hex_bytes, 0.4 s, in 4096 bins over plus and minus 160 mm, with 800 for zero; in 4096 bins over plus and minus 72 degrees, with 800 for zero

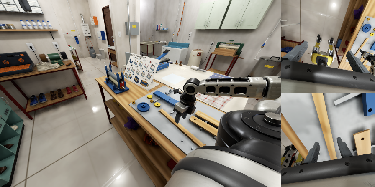R 225 415 356, 0 100 0, 85 0 53, 50. L -245 -39 180, 0 100 0, 77 0 64, 110. Base. Head -40 34. Camera 493, 0 56 83, 100 0 0

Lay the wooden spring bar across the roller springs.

7F58018668008008008CA800800800800800800000800800800800800
